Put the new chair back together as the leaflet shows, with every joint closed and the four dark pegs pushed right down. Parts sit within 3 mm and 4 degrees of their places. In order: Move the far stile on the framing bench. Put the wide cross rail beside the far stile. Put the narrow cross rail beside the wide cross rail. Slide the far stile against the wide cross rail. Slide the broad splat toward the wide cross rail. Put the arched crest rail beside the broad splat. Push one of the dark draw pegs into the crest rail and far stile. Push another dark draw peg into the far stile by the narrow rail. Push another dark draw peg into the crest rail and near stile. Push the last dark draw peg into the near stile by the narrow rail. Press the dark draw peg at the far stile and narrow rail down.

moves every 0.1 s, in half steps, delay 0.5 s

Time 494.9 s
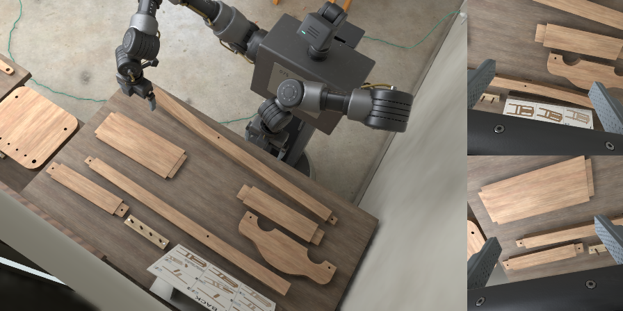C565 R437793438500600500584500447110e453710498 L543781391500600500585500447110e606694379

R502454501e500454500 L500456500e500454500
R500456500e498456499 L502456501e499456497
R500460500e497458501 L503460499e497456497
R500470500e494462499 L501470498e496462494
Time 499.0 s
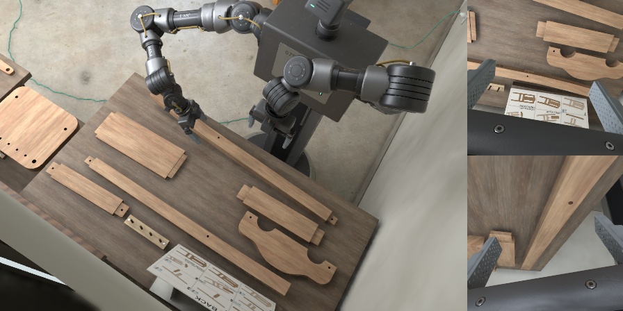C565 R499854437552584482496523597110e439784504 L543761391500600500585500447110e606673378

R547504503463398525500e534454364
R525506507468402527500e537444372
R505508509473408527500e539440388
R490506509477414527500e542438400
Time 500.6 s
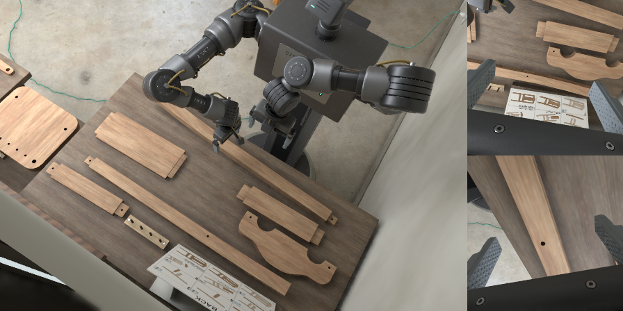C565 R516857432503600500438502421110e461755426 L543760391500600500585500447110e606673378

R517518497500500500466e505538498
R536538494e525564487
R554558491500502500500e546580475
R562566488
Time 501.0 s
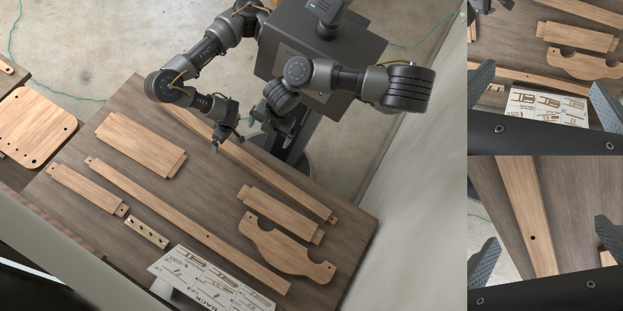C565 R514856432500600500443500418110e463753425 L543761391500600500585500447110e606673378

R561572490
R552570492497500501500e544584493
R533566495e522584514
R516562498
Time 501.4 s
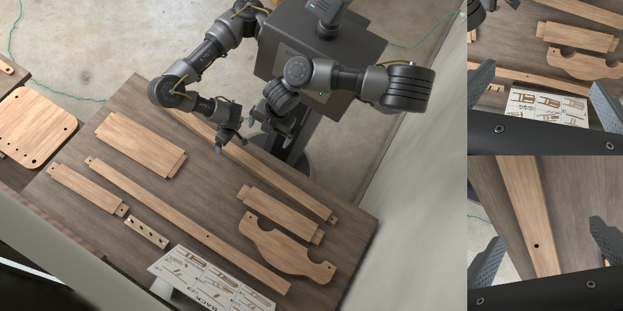C565 R519863431500600500443500418084e467763423 L543760391500600500585500447110e606673378

R504556500
R500548500
R501528498
hold
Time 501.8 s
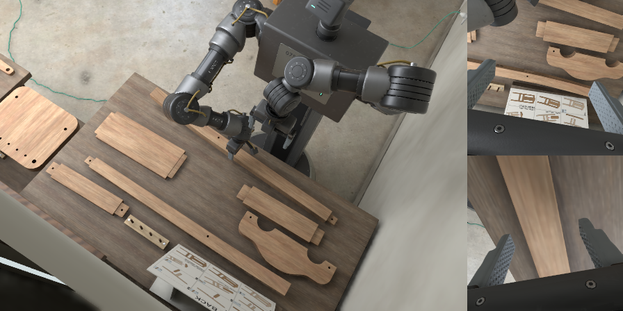C565 R530876429500600500442500418076e476779421 L543761391500600500585500447110e606673378

hold
R499500502500500500460
R499500502500500500460
R500500500500500500460
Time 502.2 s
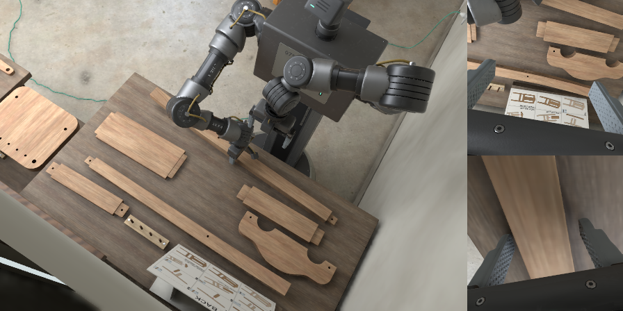C565 R530886429500600500442499418076e476787424 L543761391500600500585500447110e606673378

R500500500500500500464
hold
hold
R500496500
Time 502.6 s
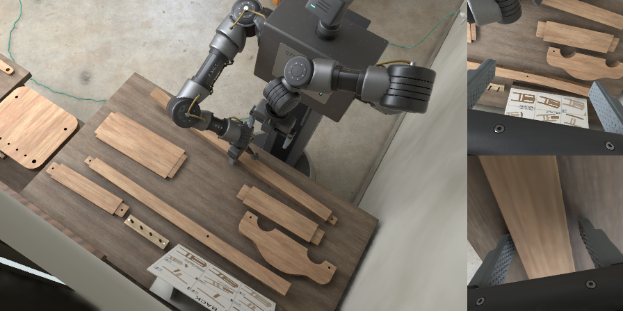C565 R530886429500600499442499418071e476787424 L543761391500600500585500447110e606673378

R500484500
R500468500
R501450498
R503440499
R504432500
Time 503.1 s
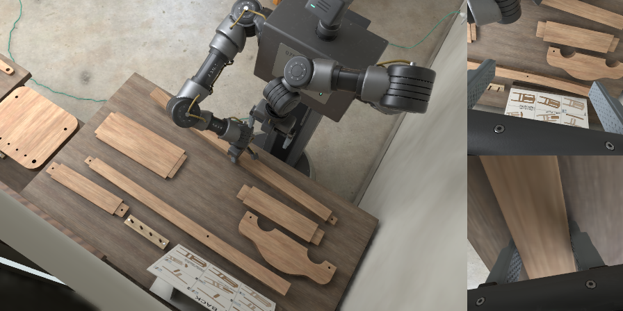C565 R530886429500600500442500418050e476787424 L543761391500600500585500447110e606673378

R502436501
R502446501
R502460501
R502474501
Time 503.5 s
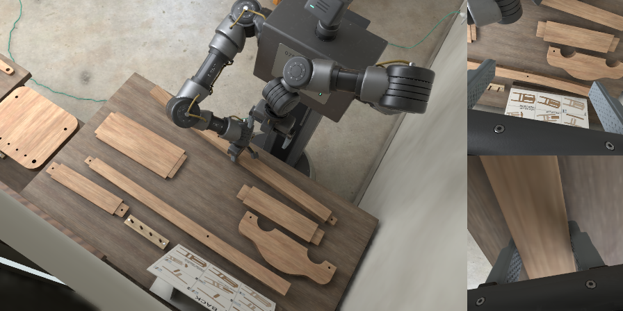C565 R530880429499600500441499419050e476782422 L543761391500600500585500447110e606673378

hold
hold
hold
hold
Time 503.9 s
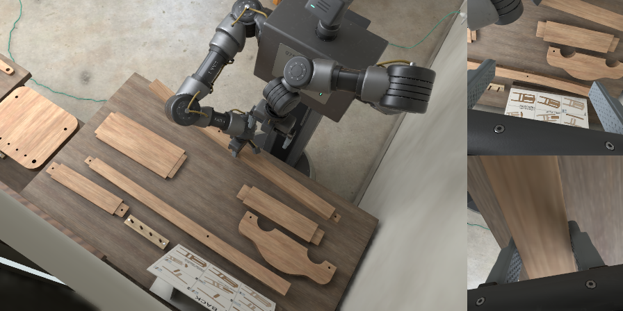C565 R530870429499600500442499419050e476775418 L543761391500600500585500447110e606673378

R495492507499502497500
R490492513500506496500
R480490520499510497500
R473490525500516500500
R467488531502518501500
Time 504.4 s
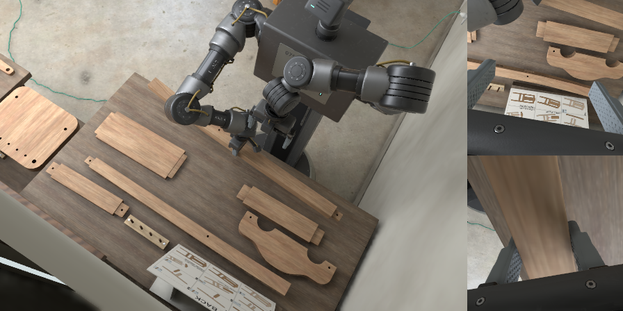C565 R530868429499600500442499419050e476774418 L543761391500600500585500447110e606673378

R463486534502522501500e464492528
R457484538500526500500e456488535
R454484541500532500500e452486540
R450482543500536500500e447484546
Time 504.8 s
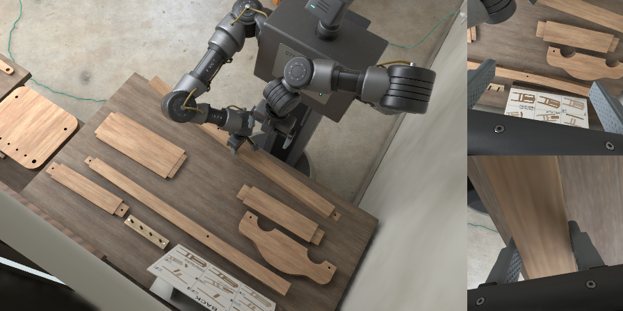C565 R528868432501600499438500422050e471774422 L543761391500600500585500447110e606673378

R446482544502538501500e446482553
R443480545502538501500e444480563
R442482542502538501500e436480575
R442480542500538500500e434490595
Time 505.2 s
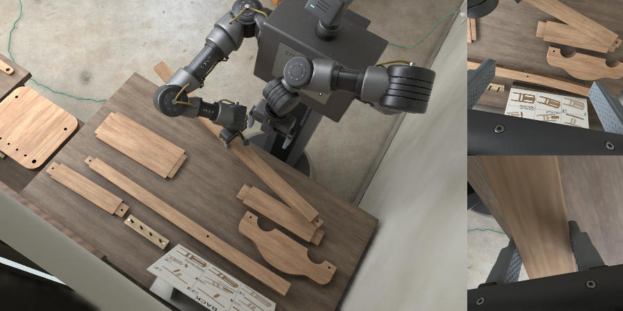C565 R520866438501600499425500433050e462773429 L543761391500600500585500447110e606673378

R440482541500538500500e434492609
R436484540500538500500e441484614
R435486537500540500500e444472615
R436490531500540500500e455468611
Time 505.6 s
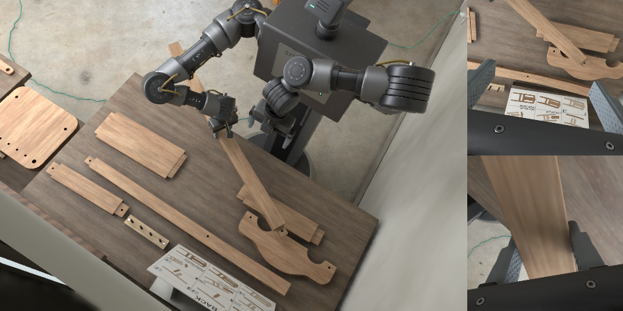C565 R509864447501600499410501456050e451770442 L543761391500600500585500447110e606673378

R436492526500538500500e467470610
R436494520500538500500e475472601
R439492514500540500500e479468591
R440492506497540501500e489478585
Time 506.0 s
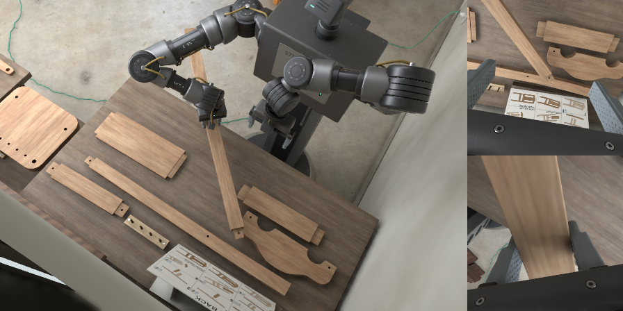C565 R497862455501600499402501482050e439768464 L543761391500600500585500447110e606673378

R442492503497538501500e494488583
R444494497497538501500e496492568
R446492494497540501500e499488552
R451492487497540501500e500490530 Le501500503
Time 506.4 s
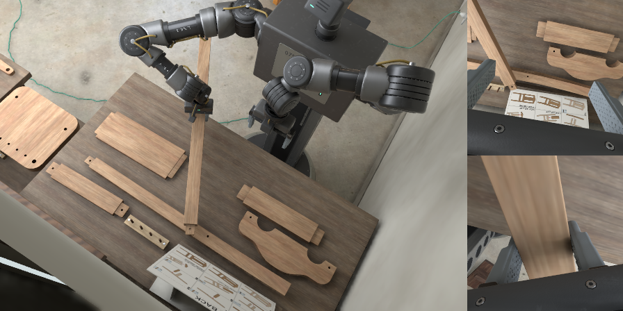C565 R484862460501600500400501510050e433763484 L543761391500600500585500447110e606673378

R457490483499538502500
R461492480499536502500
R466492478497536501500
R473492477497536501500
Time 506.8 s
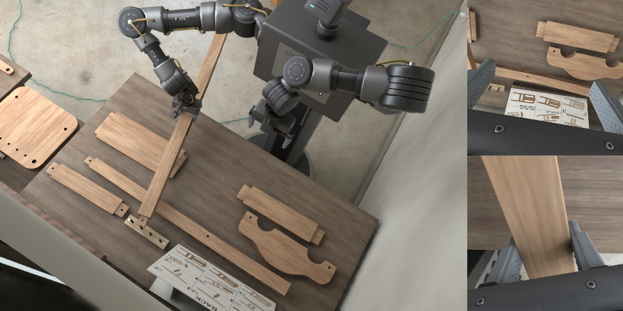C565 R473862461501600500407501537050e432761497 L543761391500600500585500447110e606673378

R479492478499538502500
R488494477499538502500
R495496476500536500500
R507502475500534500500
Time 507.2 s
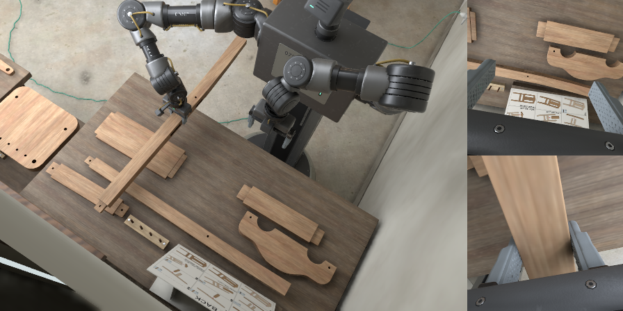C565 R464862457501600500421501561050e432760499 L543761391500600500585500447110e606673378

R517506477500536500500
R531508479500536500500
R541508481498536499500
R554508482498534499500e508516451
